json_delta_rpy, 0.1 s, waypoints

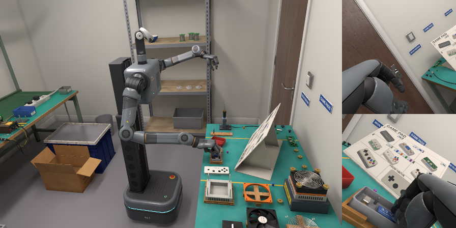R 563 -300 38, 51 7 -86, 86 1 51, 0, tips 23 44 81, 23 47 124, 6 44 75, -13 40 67. L 499 421 356, 37 -22 -90, -86 27 -42, 7, tips 16 -29 124, 25 -63 125, 6 -44 75, -13 -40 67. Base. Camera 645 -1534 910, -24 87 -44, 97 23 -8

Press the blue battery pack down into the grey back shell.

{"right": {"position": {"x": -0.2, "y": -0.9, "z": -11.1}, "rotation": {"roll": 0.5, "pitch": 0.1, "yaw": 0.0}, "thumb": {"thumb_x": 0.9, "thumb_y": -0.3, "thumb_z": -0.3}, "index": {"index_x": 0.0, "index_y": -1.0, "index_z": -0.1}, "middle": {"middle_x": 0.0, "middle_y": -0.3, "middle_z": 0.2}, "ring": {"ring_x": 0.1, "ring_y": -0.8, "ring_z": 0.5}}, "left": {"position": {"x": -0.5, "y": -0.5, "z": -0.3}, "rotation": {"roll": 0.0, "pitch": 0.3, "yaw": -0.4}, "thumb": {"thumb_x": 0.1, "thumb_y": -0.9, "thumb_z": -0.8}, "index": {"index_x": -0.3, "index_y": 0.6, "index_z": -0.1}, "middle": {"middle_x": 0.0, "middle_y": -0.2, "middle_z": -0.4}, "ring": {"ring_x": -0.1, "ring_y": -0.1, "ring_z": -0.4}}}
